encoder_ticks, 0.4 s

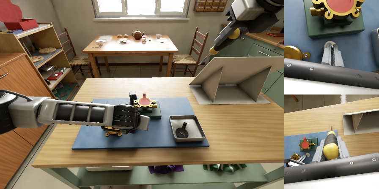R joints 113 65 -79 108 -94 91 41, 481 -302 372, 58 1 -82, 2 -100 0, 29. L joints 76 20 -101 110 -141 70 78, 438 -27 50, 51 -23 -83, -41 -91 0, 5. Torso joints 454. Base. Head -6 40. Camera 124 -8 477, 76 -8 -65, -10 -100 0
3333,2791,1150,3279,975,3084,2517,29,2918,2273,902,3300,445,2846,2930,5,454,0,0,2048,1984,2507

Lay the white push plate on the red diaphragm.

3333,2792,1150,3282,974,3082,2518,19,2939,2275,913,3313,470,2858,2927,0,455,0,0,2048,1983,2507
